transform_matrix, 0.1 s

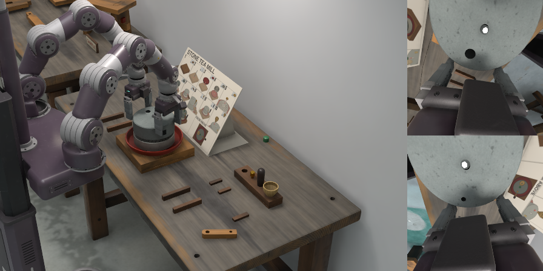R 494 -31 148, 0 1 -100, 98 20 0, 94. L 463 122 154, 0 0 -100, -98 -21 1, 94. Base. Camera -623 -1639 1395, 52 65 -55, 78 -62 0
right matrix: -0.198 0.980 -0.003 0.494 0.980 0.198 0.014 -0.031 0.014 0.000 -1.000 0.148; gripper: 0.094
left matrix: 0.206 -0.979 -0.004 0.463 -0.979 -0.206 -0.005 0.122 0.004 0.005 -1.000 0.154; gripper: 0.094
base: 0.000 0.000 0.000

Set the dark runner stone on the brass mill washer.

right matrix: -0.185 0.983 0.003 0.495 0.981 0.185 0.058 -0.020 0.057 0.013 -0.998 0.149
left matrix: 0.184 -0.983 0.010 0.463 -0.982 -0.184 -0.046 0.112 0.047 -0.001 -0.999 0.153
